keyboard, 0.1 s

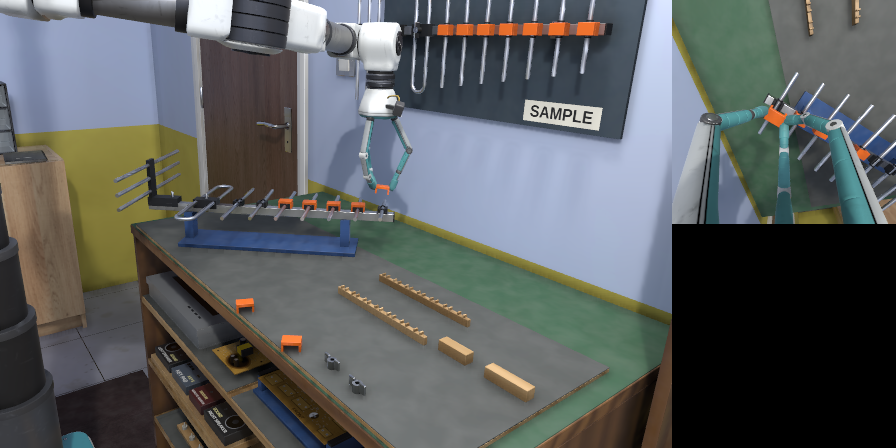R 91 292 1154, 0 100 0, -99 0 11, 18, tips 0 -33 201, 4 4 199, -6 4 199. Base. Camera 453, 1 32 95, 100 -2 0

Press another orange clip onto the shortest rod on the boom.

> x1
